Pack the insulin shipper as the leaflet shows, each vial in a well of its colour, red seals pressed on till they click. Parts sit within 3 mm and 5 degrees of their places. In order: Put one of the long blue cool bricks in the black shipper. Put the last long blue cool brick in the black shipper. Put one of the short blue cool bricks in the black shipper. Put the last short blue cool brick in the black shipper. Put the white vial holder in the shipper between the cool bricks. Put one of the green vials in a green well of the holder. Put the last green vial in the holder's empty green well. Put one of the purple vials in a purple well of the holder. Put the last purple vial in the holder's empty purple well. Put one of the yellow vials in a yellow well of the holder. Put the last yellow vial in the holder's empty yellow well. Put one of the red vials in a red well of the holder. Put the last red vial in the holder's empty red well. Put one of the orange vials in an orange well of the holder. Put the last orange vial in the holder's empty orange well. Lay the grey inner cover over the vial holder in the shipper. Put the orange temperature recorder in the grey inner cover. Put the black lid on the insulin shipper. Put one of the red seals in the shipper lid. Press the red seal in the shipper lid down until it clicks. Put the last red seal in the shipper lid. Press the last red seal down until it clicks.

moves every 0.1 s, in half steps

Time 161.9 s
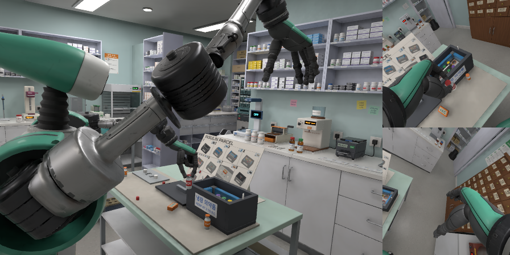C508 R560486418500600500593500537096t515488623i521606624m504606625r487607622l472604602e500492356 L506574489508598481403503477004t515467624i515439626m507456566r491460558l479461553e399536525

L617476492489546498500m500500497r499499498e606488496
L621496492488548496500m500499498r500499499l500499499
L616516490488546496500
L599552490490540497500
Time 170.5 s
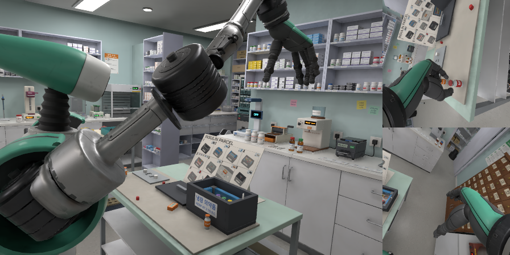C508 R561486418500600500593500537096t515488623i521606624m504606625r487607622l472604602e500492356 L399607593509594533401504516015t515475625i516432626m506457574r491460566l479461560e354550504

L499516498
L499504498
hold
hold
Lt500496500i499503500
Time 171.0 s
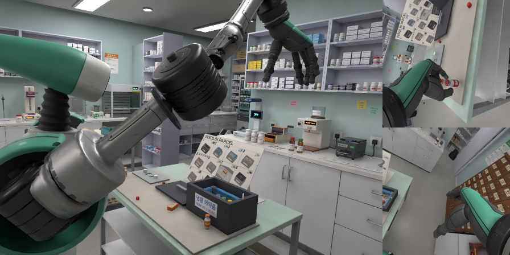C508 R561486418500600500593500537096t515488623i521606624m504606625r487607622l472604602e500492356 L399610593509594533401504516015t515475625i516432626m506457574r491460566l479461560e354551504

L500498500t500494500i500505500
L500496500i500506500
Lt500495500i500506500
L500496500t500495500i500506500
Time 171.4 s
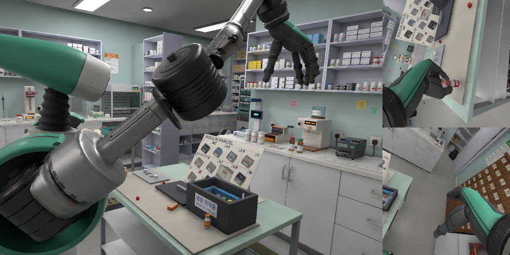C508 R561486418500600500593500537096t515488623i521606624m504606625r487607622l472604602e500492356 L399609593509594533401504516006t515469625i515438626m506457574r491460566l479461560e354550504

Lt500499500i500503500
Lt500496498i501506498m500500499
L500496500t501491497i502509497m500500497r500500497l500500498
L500486500t501487496i502511496l501500497
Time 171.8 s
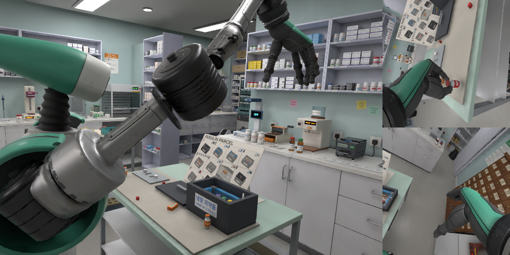C508 R561486418500600500593500537096t515488623i521606624m504606625r487607622l472604602e500492356 L399608593509594533401504516005t515468624i516440626m507456572r491460565l479461558e354550504

L507474495m500500497
L536462478i501511496m500500497r500500497l501499498
L569452457501500497500m500500497l500500498
L590452444503500497500m500500497r500500497l500500498
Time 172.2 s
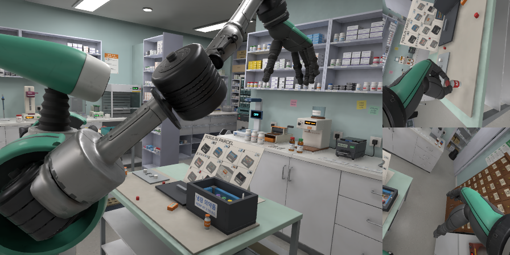C508 R561486418500600500593500537096t515488623i521606624m504606625r487607622l472604602e500492356 L410600587510594534401504516004t515468624i516440625m507456569r491460561l479460555e351548502

L601456438503500497500m500500497r499500497l500500498
L604462437
L604466437500500496500m500500497r500499497l500499498
L606468436502500495500e505490507
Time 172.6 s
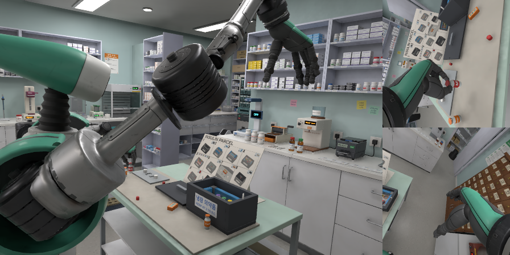C508 R561486418500600500593500537096t515488623i521606624m504606625r487607622l472604602e500492356 L433592573511593535401506515004t515468624i516440625m507456566r490460558l479459553e349544500

L606466436m500500497r500499498l500499498
L606466436500500496500
L606468436500500496500
L606466436503500497500m500499499r500498499l500499499
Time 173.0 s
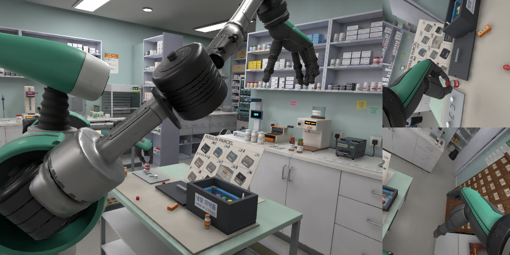C508 R561486418500600500593500537096t515488623i521606624m504606625r487607622l472604602e500492356 L456585560513592537402508516004t515468624i516440625m507456563r490459557l478459552e353540505

L606466436503500497500
L606468436502500495500e552498540
L606466436e561502543
L605466434500500496500e572498543
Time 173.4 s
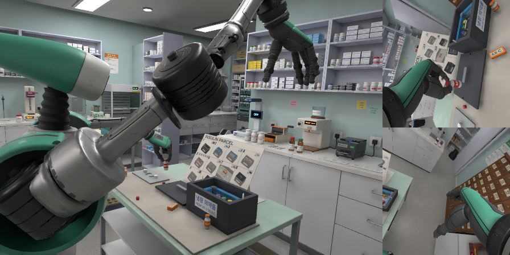C508 R561486418500600500593500537096t515488623i521606624m504606625r487607622l472604602e500492356 L479578546515591538402510516005t515468624i516440625m507455563r490457556l478458551e365539513

L606468436503500497500
L606468436503500497500
L606466436502500495500
L606470436
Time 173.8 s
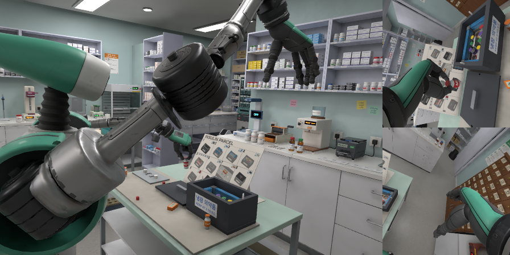C508 R561486418500600500593500537096t515488623i521606624m504606625r487607622l472604602e500492356 L503571532517590540402512516005t515468624i516440625m507455563r490457556l478458551e384538522

L605476434503500497500
L605492434502500495500
L602514437502500495500e607498500
L578554453e580506495
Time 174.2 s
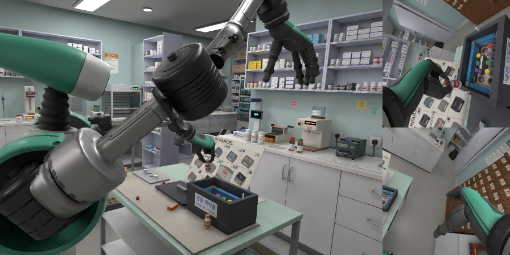C508 R561486418500600500593500537096t515488623i521606624m504606625r487607622l472604602e500492356 L526572518519589541402514516005t515468624i516440625m507455563r490457556l478458551e409538525

L549586471e547518495
L519588488
L501568497501502497500t502488496r499499500
L496538501
